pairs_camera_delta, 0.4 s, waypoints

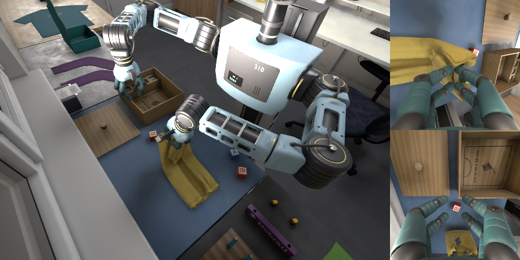R -241 -143 775, -4 63 78, 76 -48 43, 25, tips 18 -20 131, 19 21 131, -19 20 131, -19 -20 131. L -72 25 705, -30 32 90, -54 -83 12, 0, tips 19 5 132, 19 -10 131, -19 -9 131, -19 6 132. Base. Camera 716, 4 -63 -78

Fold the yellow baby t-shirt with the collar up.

R: position x=+0 y=+0 z=+0 grip=-1 thumb thumb_x=+0 thumb_y=-1 thumb_z=+1 index index_x=+0 index_y=+0 index_z=-1 middle middle_x=+0 middle_y=+1 middle_z=+1 ring ring_x=+0 ring_y=+0 ring_z=+0 | L: position x=+16 y=+17 z=-13 rotation rx=+2.2 ry=-1.5 rz=+1.3 thumb thumb_x=+0 thumb_y=-27 thumb_z=-18 index index_x=+0 index_y=+38 index_z=-28 middle middle_x=+0 middle_y=+36 middle_z=-27 ring ring_x=+0 ring_y=-36 ring_z=-28
